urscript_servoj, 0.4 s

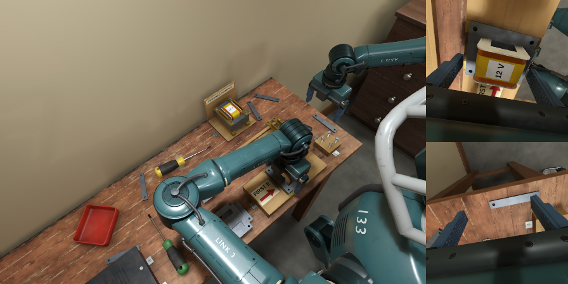R joints 101 65 -108 110 -89 80 -45, 423 -308 50, 1 0 -100, -100 0 -1, 104. L joints 91 12 -95 110 -91 85 9, 332 -27 54, 0 0 -100, -100 0 0, 104. Torso joints 290. Base. Camera 143 298 787, 47 -28 -84, -61 -78 -9
servoj([1.7628, 1.1331, -1.8918, 1.9278, -1.5510, 1.4028, -0.7906]) # right
rq_move(14) # right
servoj([1.5931, 0.2010, -1.6652, 1.9285, -1.5850, 1.4789, 0.1536]) # left
rq_move(13) # left
set_torso([0.290])
set_base([0.000, 0.000, 0.0000])

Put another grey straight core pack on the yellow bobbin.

servoj([1.7543, 1.2077, -1.8991, 2.0429, -1.5886, 1.4014, -0.7368]) # right
servoj([1.6589, 0.4311, -1.6492, 2.1003, -1.5261, 1.4952, 0.0910]) # left
set_torso([0.287])
